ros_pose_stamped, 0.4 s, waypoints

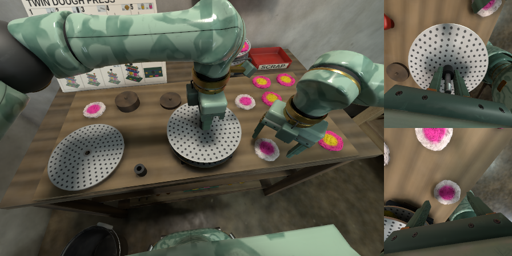R 373 -254 62, 0 0 -100, -70 -71 0, 88. L 435 -71 113, 0 0 -100, -100 -1 0, 26. Base. Head -7 56. Camera 205 -9 430, 55 -7 -83, -12 -99 0
right_pose: {position: {x: 0.3731, y: -0.2541, z: 0.0618}, orientation: {x: -0.926, y: 0.378, z: 0.002, w: 0.002}}
right_gripper: {position: 0.0876}
left_pose: {position: {x: 0.4351, y: -0.0710, z: 0.1135}, orientation: {x: -0.710, y: 0.704, z: -0.001, w: 0.001}}
left_gripper: {position: 0.0257}
base: {forward: 0.0000, left: 0.0000, turn_left: 0.000}
head: {pan: -0.121, tilt: 0.981}

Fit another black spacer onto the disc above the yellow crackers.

right_pose: {position: {x: 0.3730, y: -0.2541, z: 0.0618}, orientation: {x: -0.923, y: 0.385, z: 0.002, w: 0.001}}
left_pose: {position: {x: 0.4351, y: -0.0702, z: 0.1103}, orientation: {x: -0.709, y: 0.706, z: -0.002, w: -0.001}}
left_gripper: {position: 0.0437}
base: {forward: -0.0001, left: 0.0000, turn_left: 0.000}
